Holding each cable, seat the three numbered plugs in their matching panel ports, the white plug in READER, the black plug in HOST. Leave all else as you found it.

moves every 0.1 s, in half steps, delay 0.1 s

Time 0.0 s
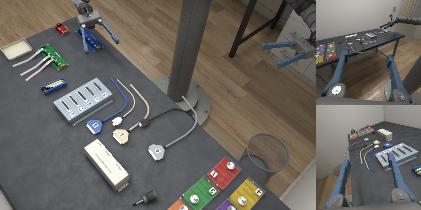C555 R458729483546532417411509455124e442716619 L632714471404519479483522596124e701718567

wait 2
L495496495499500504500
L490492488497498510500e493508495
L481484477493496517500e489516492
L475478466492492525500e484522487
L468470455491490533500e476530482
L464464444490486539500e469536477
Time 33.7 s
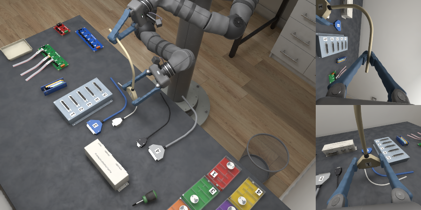C555 R488740429420541456448492585068e502740527 L470692455439531427475405482000e590693487

L500500500500500500518
hold
hold
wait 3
L502498502
L505496507
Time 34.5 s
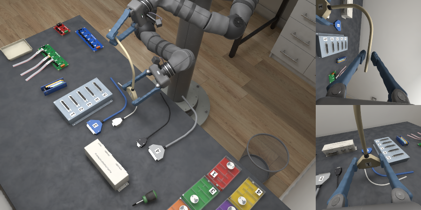C555 R488740429420541456448491585068e502740527 L470692455439531427475405482018e590693487

L509496509
L509496509
L507496507
hold
hold
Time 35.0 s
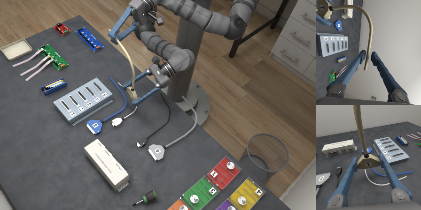C555 R488740429420541456448492585068e502740527 L472691457439530427475405482018e590694487

hold
L500500502500500500482
hold
hold
hold
L500500500
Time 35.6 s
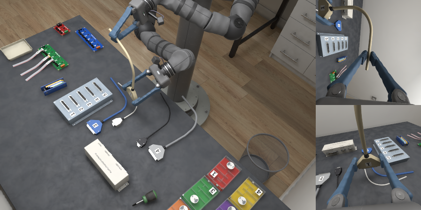C555 R488740429420541456448492585068e502740527 L472691457439530427475405482006e590694487

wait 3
R466502497500498500500 L491490493500506500500
R430504496498496500500 L480480487502514500500
R392506492496494499500 L467472479504520501500
R376506492496490499500 L461470476504524501500
R366506490496490499500 L459474474504526501500
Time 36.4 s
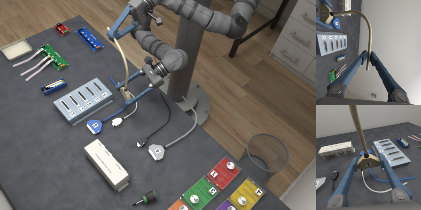C555 R479741428421540454447492584068e494740529 L469688455435531431473405482006e591690486

R364506492494490497500e372478534 L459480474504528501500
R362506490494490497500e375470536 L460488472504528501500
R362506492494490497500e379464539 L460496472504528501500
R362508492494490497500 L462506472504528501500
R366508492494490497500 L462512472504528501500
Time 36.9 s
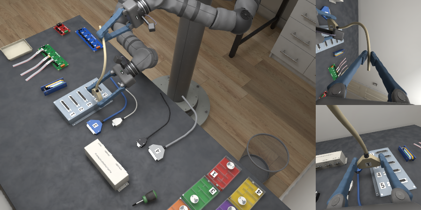C555 R451742426424539448442495581068e469736535 L460685450423533446470406484006e592682483

R376508492494490497500 L465518475504524501500
R390508494496490497500 L469522477504520503500
R414518495 L478530483502516502500
R437528499 L484540485502512502500
R458540500498498498500 L489548490500508500500
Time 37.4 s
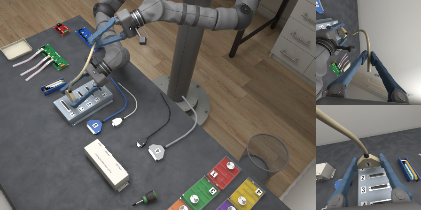C555 R426744424428538442437498577068e451727542 L453689445414534461469406487005e591677483

R469542502 L493548493500506500500
R482532501 L495536495
L498520498
hold
hold
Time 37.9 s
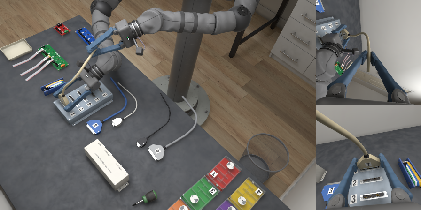C555 R420751424428538441436498577068e449726544 L451697444413534465469406488005e590679484

hold
hold
R500500500501498496500
R500502500 L500502498
R500504500501498494500
R502504500503498494500 L500504500
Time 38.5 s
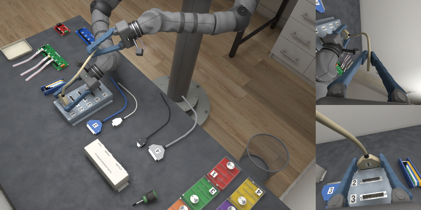C555 R420751424429539441436499577068e449726544 L451697444413534465468406488005e590680484

R502506500 L500506500
R500506500501500496500 L502506500
R500508500501500496500 L500508500
R500510500 L502510500
R502512500 L500508500
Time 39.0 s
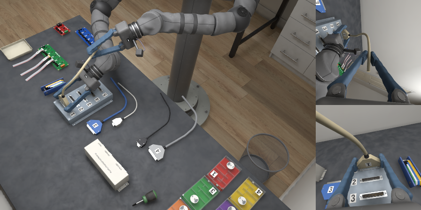C555 R420752424430541442436499576068e449726544 L451699444413534465468406488005e590680484

R505518505502500498500
R507524505503498496500
R507530507505498497500
R509536509505498495500
R511542510507498495500
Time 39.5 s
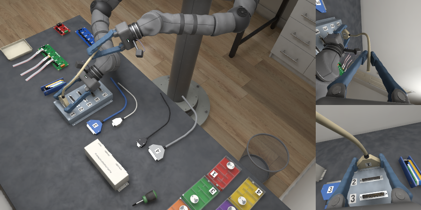C555 R420753424430541441435500576068e449726544 L451699444413534465469406488005e590681484

hold
R510540512
hold
R511536510
R509528509
R505518507505500497500
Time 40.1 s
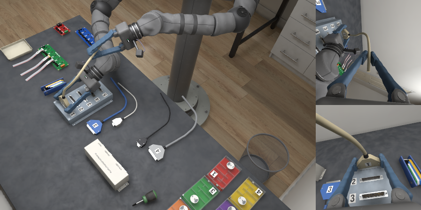C555 R420754424430541441435500576068e449726544 L451699444413534465469406488005e590681484

R503508505502500498500
R502498502
R500496502500500498500
hold
R500496502500500500500
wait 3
R502504502500500498500
R503510505501500496500
R503518507503500494500
R505524509503500490500
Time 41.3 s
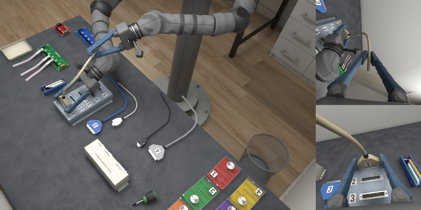C555 R420754424431542441435500576068e449726544 L451699444413534465468406488005e590681484

R507532509
R508538511504500488500
R508538511
hold
R508538511
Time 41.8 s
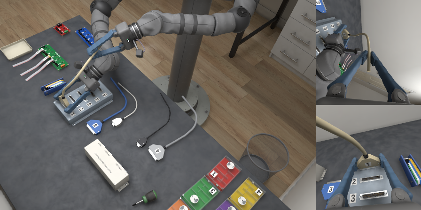C555 R420754424432544442436502577068e449726544 L451699444413534465469406488005e590681484

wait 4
R510542512507500495500
R510548512
R512552514509500493500
R512556514
hold
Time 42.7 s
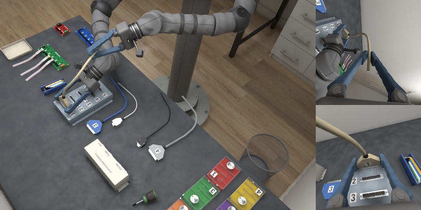C555 R420755424431544442436502577069e449727544 L451699444413534465469406488005e590681484

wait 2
R507536509503500494500
R505524507503500496500
R502512502500500498500
R500502500500500500500
R500500500
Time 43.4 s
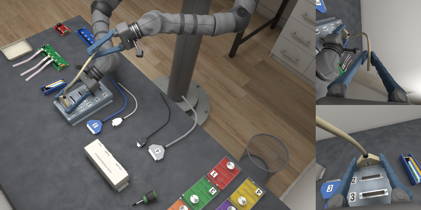C555 R421755424431544442436501577068e449727544 L451699444413534465468406488005e590681484

R500500500500500500512
hold
hold
hold
R500498500
R504482503500498502500
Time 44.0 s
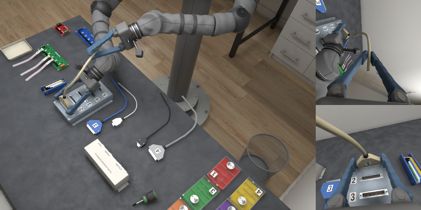C555 R421755424431544442436501577080e449727544 L451699444413534465468406488005e590681484

R507464505497496504500
R509452507497494506500
R509452507497494506500
R507466505
hold
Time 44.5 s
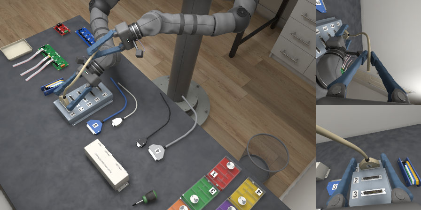C555 R422748425432542439433500575080e447726546 L451699444413534465468406488005e590681484

hold
R500498500500500500460
R500498500500500500460
R500498500500500500460
hold
R500500500500500500460
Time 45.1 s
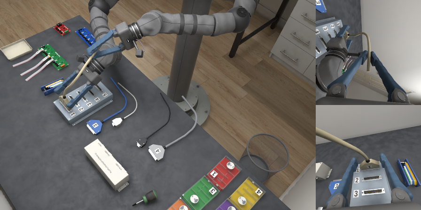C555 R422746426432541439433500574064e446725546 L451699444413534465468406488005e590681484

R500500500498500500460
R500508500500500500490
R500510500500500500490
R500512500502500500490
R500512500502500498490
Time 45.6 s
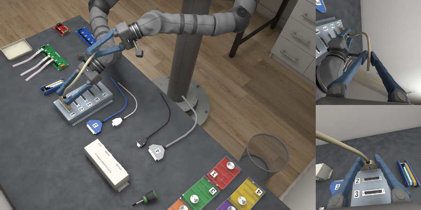C555 R422745426432540439433500574040e446725546 L451699444413534465468406488005e590681484

R500512500502500498490
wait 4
R502520502
R501528504503500496500
R503536505505500495500
R505544507
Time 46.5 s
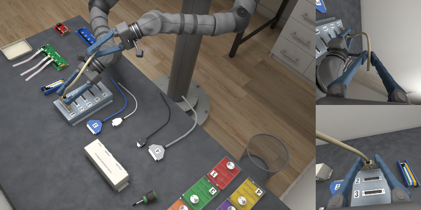C555 R422745426432540439433500574040e446725546 L451699444413534465469406488005e590681484

R505552507507498493500
R507558507507498491500
R507560507 L498502498
hold
hold
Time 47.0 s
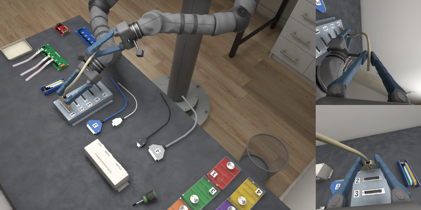C555 R423745426433540438433502574039e446725547 L451699444413534465469406488005e590681484

R503558505
R502558502
R498558500
R496558497
hold
hold
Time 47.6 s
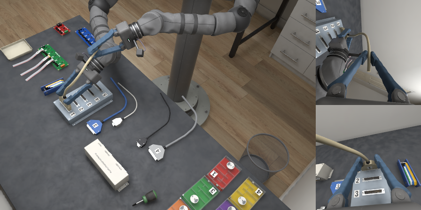C555 R422745426433541438433502574039e446725547 L452699444413534465469406488005e590681484

hold
hold
R500564498
R498570498511500496500
R498576498
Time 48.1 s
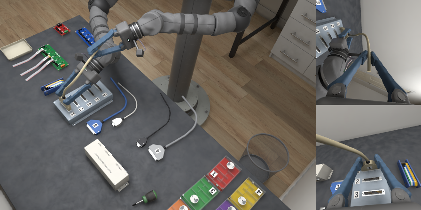C555 R422745425433541438433502574039e446725547 L452699444413534465469406488005e590681484

R498580498
R498580498
R497506495500500500500 L497504495
hold
hold
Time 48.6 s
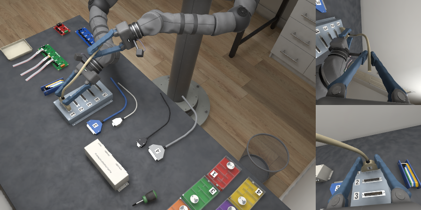C555 R421745425433541438433503574039e446725546 L451699444413534465468406488005e590681484

hold
hold
R498508498500500498540
R498508498500500498540
R498510498500500500540
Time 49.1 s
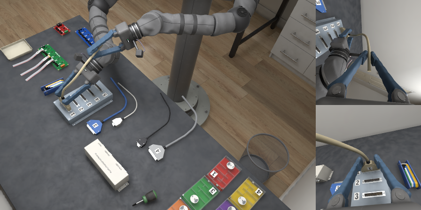C555 R421745425433541438433503574038e446724546 L451699444413534465468406488005e590681484

R498506498500500500538
hold
hold
hold
hold
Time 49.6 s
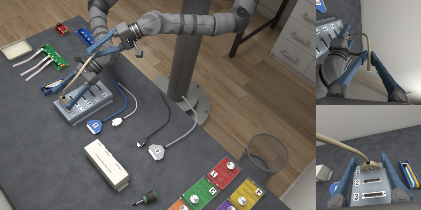C555 R421746425433541438433503574082e446724546 L451700444413534465468406488005e590681484

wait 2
R500516500502500502500
R498532498501500504500
R498542498501500506500
R498540498501500506500
R500528500
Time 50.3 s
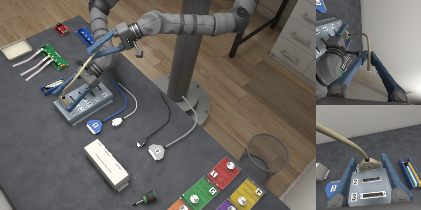C555 R420751424432540438433501574082e447725546 L451700444413534465468406488005e590681484

R500516500
hold
R500502500500500500460
R500500500500500500460
R500500500500500500460
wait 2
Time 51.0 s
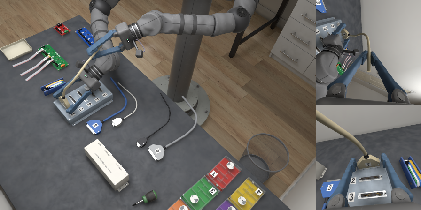C555 R420754424432539439433500574082e447726546 L451700444413534465468406488005e590681484

hold
hold
R500500500500500500460
R500500500500500500490
R500500500500500500490
R500500500500500500490
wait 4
R500504500502500498500
R500508500505500495500
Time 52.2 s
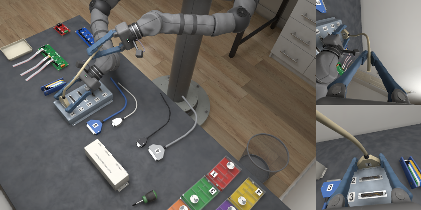C555 R421754424432539438433500574068e447726546 L451700444413534465468406488005e590681484

R500512500505500493500
R500518502507500493500
R500522502507502493500
R500524502507502491500
R500526502
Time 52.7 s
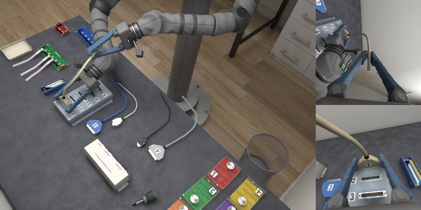C555 R420754424433543440433500574068e447726545 L451699444413534465468406488005e590681484

R500524502
R500518502
R500510502500500498500
R500500502
R500494502500500500500
R500492502
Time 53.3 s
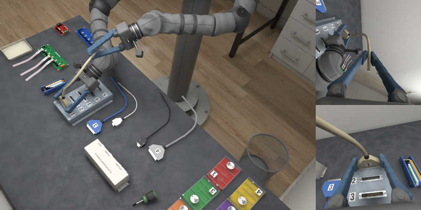C555 R420754424434545440433500574068e447725545 L451700444413534465468406488005e590681484

hold
hold
hold
R500496500
R500500500 L500500500500500500525
hold
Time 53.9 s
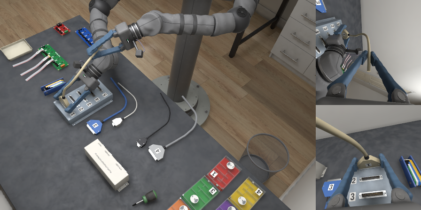C555 R420754424434545440433500574068e447725545 L451700444413534465468406488005e590681484

hold
hold
hold
hold
R500500500500500500527
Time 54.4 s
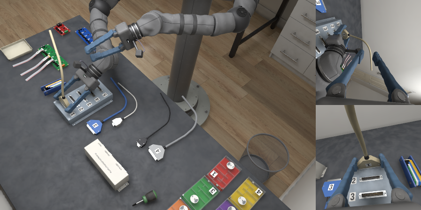C555 R420754424434545440433500574068e447725545 L451700444413534465468406488030e590681484

hold
hold
hold
hold
hold
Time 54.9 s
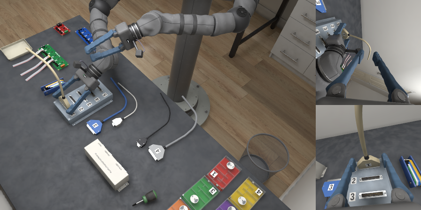C555 R420754424434545440433500574095e447725545 L451700444413534465468406488030e590681484

R504498503 L504498501
R522488517 L521488507
R539476534 L540476516
R546470541 L553468522
R541470538 L557466523
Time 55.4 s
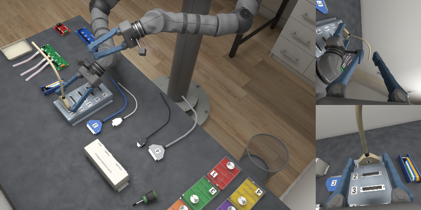C555 R424751427434545440433500574095e447726547 L455697445413534465468406488030e593681483

R526480526 L552470520
L542476516
L527484512
hold
hold
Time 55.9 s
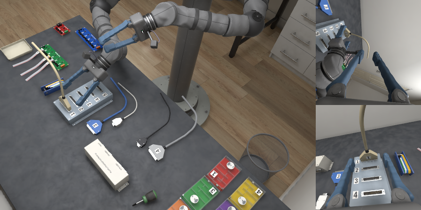C555 R429748432434545440433500574095e447728550 L464692449413534465469406488030e603681479

hold
hold
L528508486488504486500
L559516472474508474496
L591528459461514460500
L606540453454518453500
